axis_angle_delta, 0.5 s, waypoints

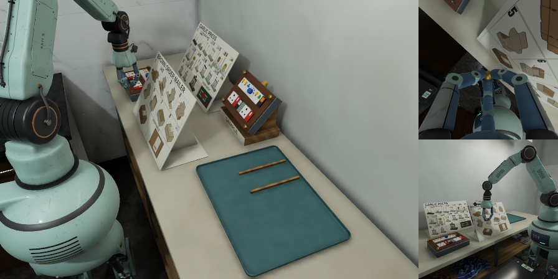R 400 -275 176, -1 -1 -100, -93 -38 2, 9, tips 0 -14 146, 11 6 146, -10 5 146. Base. Camera -743 -241 792, 73 -24 -64, -32 -95 0

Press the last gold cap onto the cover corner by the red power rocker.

position: 12.4 -0.4 -7.4; rotation: -0.06 -1.00 -0.04 0.6; gripper: 0.0; thumb: 0.0 1.2 -0.6; index: -1.6 -1.0 -1.0; middle: 1.4 -0.9 -0.9
base: 0.1 0.0 0.0
